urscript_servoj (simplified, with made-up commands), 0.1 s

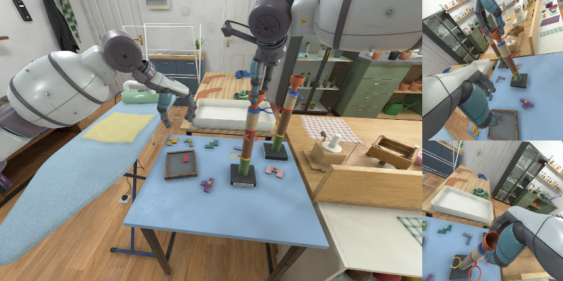R joints 145 24 -104 99 -104 79 -92, 773 43 1172, 2 3 -100, 99 -17 1, 43, tips 21 26 153, 33 91 155, 9 89 154. L joints 85 63 -37 116 81 -80 9, 670 290 1090, -1 0 -100, -81 58 1, 58, tips 22 -19 153, 33 -98 154, 9 -97 154. Torso joints 423. Head 18 38. Camera 221 26 1389, 75 24 -61, 31 -95 0
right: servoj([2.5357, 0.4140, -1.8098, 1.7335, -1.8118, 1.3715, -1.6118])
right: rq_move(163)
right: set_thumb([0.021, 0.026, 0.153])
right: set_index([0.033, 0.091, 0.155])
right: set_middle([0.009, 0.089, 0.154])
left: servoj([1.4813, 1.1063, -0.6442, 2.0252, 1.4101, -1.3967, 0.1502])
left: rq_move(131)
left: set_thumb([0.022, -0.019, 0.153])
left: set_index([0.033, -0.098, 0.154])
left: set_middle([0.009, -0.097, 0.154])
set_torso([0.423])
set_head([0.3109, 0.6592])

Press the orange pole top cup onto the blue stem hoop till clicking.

right: servoj([2.5288, 0.4115, -1.8164, 1.7359, -1.8160, 1.3703, -1.6079])
right: rq_move(194)
right: set_thumb([0.024, 0.053, 0.146])
right: set_index([0.032, 0.075, 0.152])
right: set_middle([0.009, 0.076, 0.150])
left: servoj([1.4841, 1.1025, -0.6454, 2.0196, 1.4097, -1.3987, 0.1476])
left: set_index([0.033, -0.097, 0.154])
